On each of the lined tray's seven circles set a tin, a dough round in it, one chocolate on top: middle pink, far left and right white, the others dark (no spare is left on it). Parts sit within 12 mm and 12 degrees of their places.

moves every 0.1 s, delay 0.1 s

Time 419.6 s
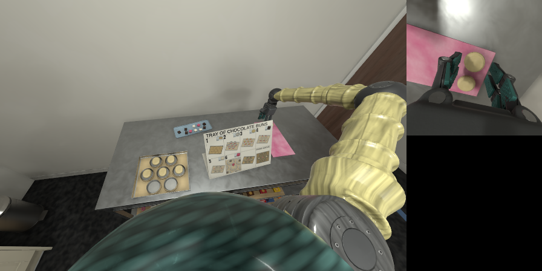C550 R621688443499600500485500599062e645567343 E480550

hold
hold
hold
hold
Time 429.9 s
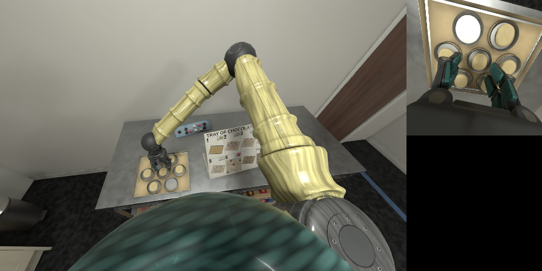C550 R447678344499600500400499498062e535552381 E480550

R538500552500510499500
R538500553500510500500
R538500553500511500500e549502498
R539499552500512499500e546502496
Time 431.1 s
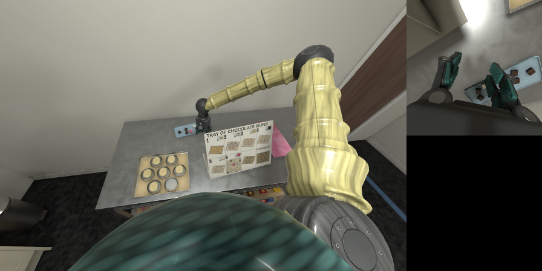C550 R506678404500600500414500551062e597552374 E480550

R562500520500514499500e547505478
R562500518500514499500
R562500518500514499500
R562499518500514499500
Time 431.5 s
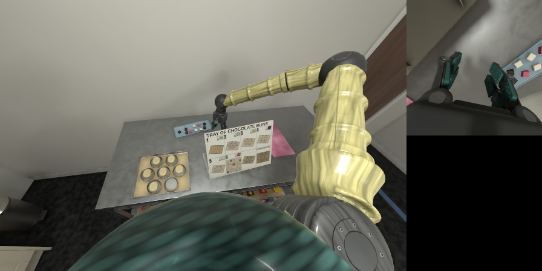C550 R533677413500600500427500568062e617553365 E480550

R562499518500513499500
R563499518501513500500
R563499518501513500500
R562500518500513499500
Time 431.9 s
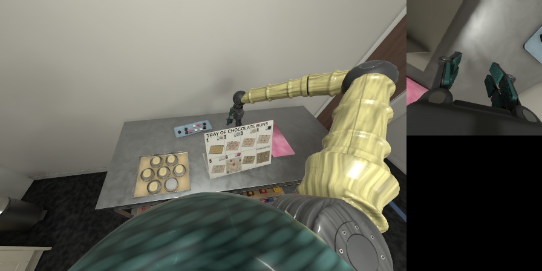C550 R560677421499600500442499582062e634556353 E480550

R561500518500513499500
R562499519500512499500
R563499518500512499500
R563499518500511499500
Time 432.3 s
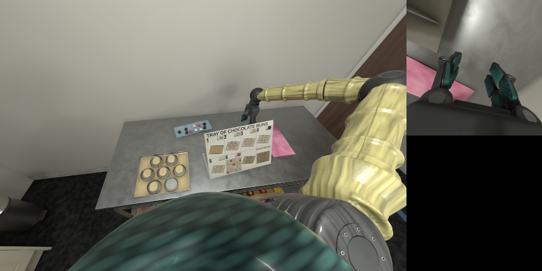C550 R588677430500600500458500591062e645559344 E480550

R562499518500510499500
R561500518501510499500
R561502518501510499500
R560507517500508499500
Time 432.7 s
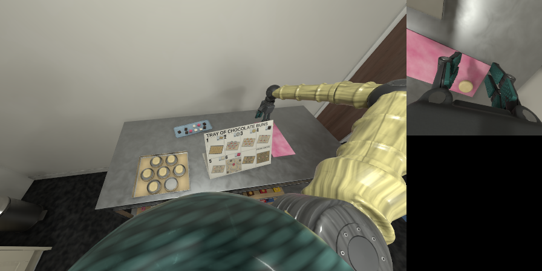C550 R615678437500600500474500596062e651563338 E480550

R557513516500507499500
R548518514501506499500
R529520509501504499500
R513516505501503499500
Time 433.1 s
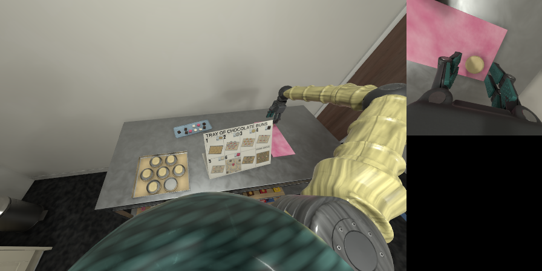C551 R637684443499600499483500599062e649567338 E480550

R502506501
hold
hold
R494496497
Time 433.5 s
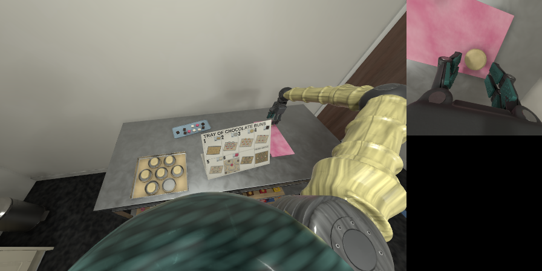C551 R635689443500600500485500599062e643568338 E480550

hold
hold
R493496496
R492495495
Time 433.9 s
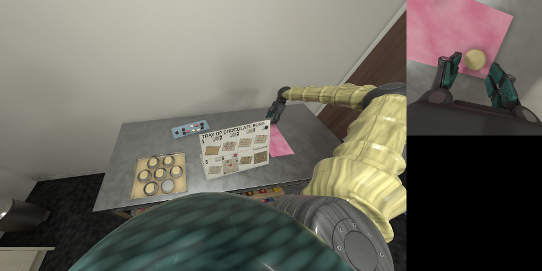C551 R631688442500600500485500599062e640567336 E480550

R493496495
R494497496
hold
hold
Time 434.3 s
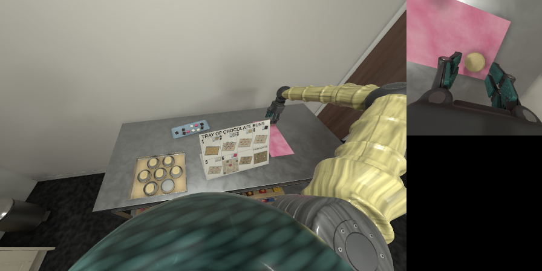C551 R629687441500600501485499599062e641566335 E480550

hold
R500509499499500500504
R500517500
R500523500499500501500
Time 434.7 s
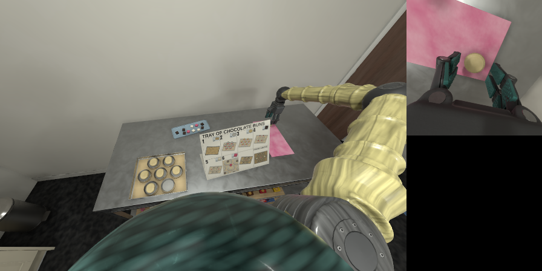C551 R630689442500600500485500599066e641566336 E480550

R501524499
R500520498
R500513498
R500506498
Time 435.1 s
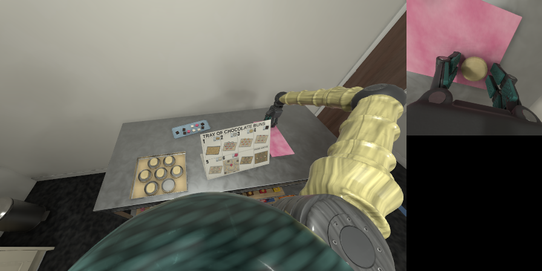C551 R632698442499600499485501599066e639570341 E480550

hold
hold
hold
hold
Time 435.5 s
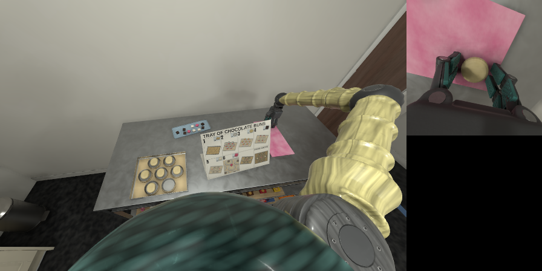C551 R633699443499600500485500599066e639571342 E480550

hold
R500501499
R502502499
R502502499
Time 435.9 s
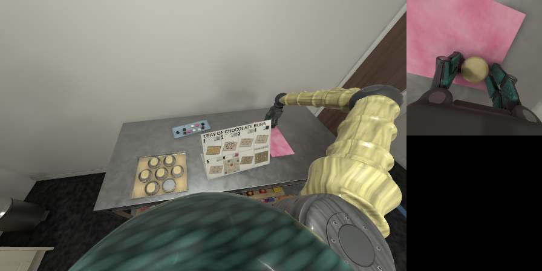C551 R634699443499600500485500599066e639571342 E480550

R502501499
hold
hold
hold
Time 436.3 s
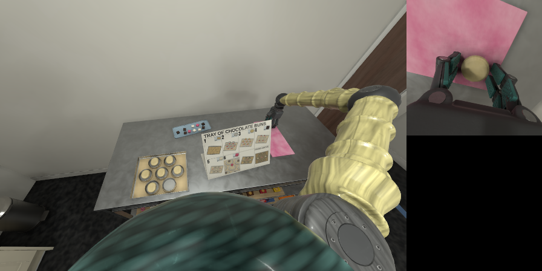C551 R636699444499600499485500599066e640572343 E480550

R500501499500499500478
hold
R500501499500500500500
hold
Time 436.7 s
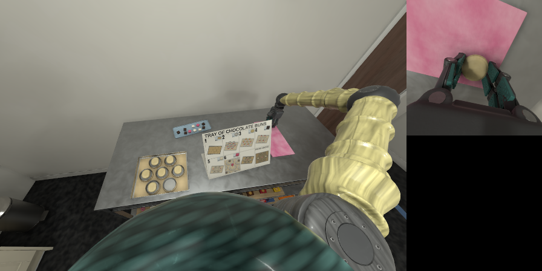C551 R637699444500600499485501599044e641572344 E480550

R499497499
R499485499
R492469498
R480457493
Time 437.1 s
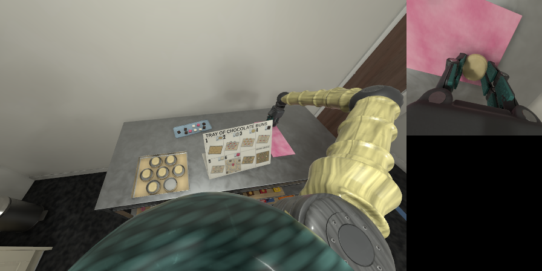C551 R638694444500600499485501599044e644571343 E480550

R464457488
R449467484500500500500
R438479481
R432489480e497496503
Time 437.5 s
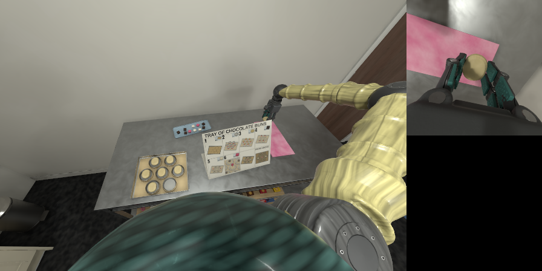C551 R620679439499600500485500599044e647564336 E480550

R431494479499499500500
R431497478499497500500
R432498479500494500500
R433500479500491500500
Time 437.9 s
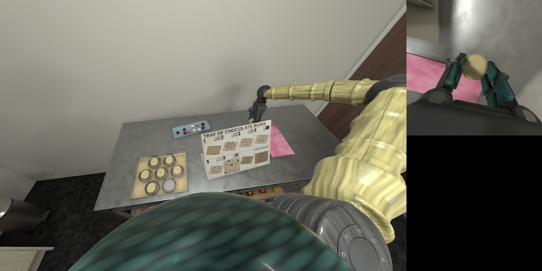C551 R590677430500600500482500598044e642561338 E480550

R433500479499489500500
R435500480499488501500
R436501481500487501500
R438501481500486501500
